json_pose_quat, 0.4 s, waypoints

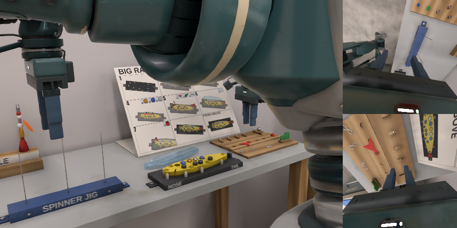R 506 -361 62, 0 0 -100, 100 -9 0, 23. L 323 316 201, 0 0 -100, 100 0 0, 63. Base. Camera -233 405 341, 83 -50 -23, -52 -85 -3
{"right": {"position": [0.506, -0.361, 0.062], "rotation": [0.002, -0.737, -0.676, -0.001], "gripper": 0.023}, "left": {"position": [0.323, 0.316, 0.201], "rotation": [0.000, 0.706, 0.708, 0.001], "gripper": 0.063}, "base": [0.000, 0.000, 0.000]}

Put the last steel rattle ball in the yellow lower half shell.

{"right": {"position": [0.526, -0.423, 0.046], "rotation": [0.000, -0.737, -0.676, -0.001]}}
